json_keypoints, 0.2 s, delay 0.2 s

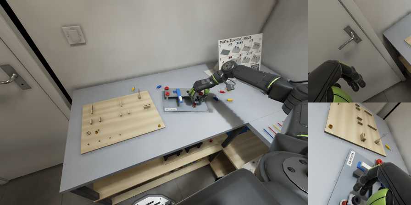R 473 -460 74, 3 1 -100, 49 87 2, 27, tips 15 26 124, 23 67 125, 6 67 125, -10 40 64, -22 39 58. L 427 416 342, 0 -1 -100, -100 -1 0, 33, tips 15 -23 124, 24 -70 125, 6 -71 125, -10 -40 66, -21 -39 60. Base. Head -23 46. Camera 96 -32 573, 64 -27 -72, -39 -92 0
{"right": {"points": [469.7, -460.9, 193.7, 461.3, -480.1, 73.2, 484.2, -439.3, 74.3], "thumb": [14.9, 25.6, 124.5], "index": [23.5, 67.4, 125.2], "middle": [6.1, 67.5, 124.9], "ring": [-9.6, 39.8, 63.9], "little": [-21.6, 39.0, 58.0]}, "left": {"points": [426.4, 416.8, 462.0, 400.3, 415.8, 341.9, 453.3, 416.4, 342.1], "thumb": [15.1, -22.8, 124.0], "index": [23.8, -70.4, 125.3], "middle": [6.1, -71.4, 124.9], "ring": [-9.7, -40.3, 65.8], "little": [-21.3, -39.2, 59.7]}, "base": [0.0, 0.0, 0.000], "head": [-0.400, 0.798]}

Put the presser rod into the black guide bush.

{"right": {"points": [495.0, -425.4, 216.8, 483.9, -442.8, 96.3, 512.0, -406.0, 97.3], "thumb": [14.9, 26.6, 124.5], "index": [23.5, 67.5, 125.2], "middle": [6.1, 67.2, 125.0], "ring": [-9.6, 40.2, 65.4], "little": [-21.2, 38.8, 59.7]}, "left": {"points": [426.2, 416.8, 462.1, 400.0, 415.7, 342.0, 453.3, 416.2, 342.2], "thumb": [15.2, -22.6, 124.0], "index": [23.8, -71.2, 125.6], "middle": [6.1, -71.3, 125.0], "ring": [-9.8, -40.3, 65.5], "little": [-21.0, -39.1, 59.9]}}
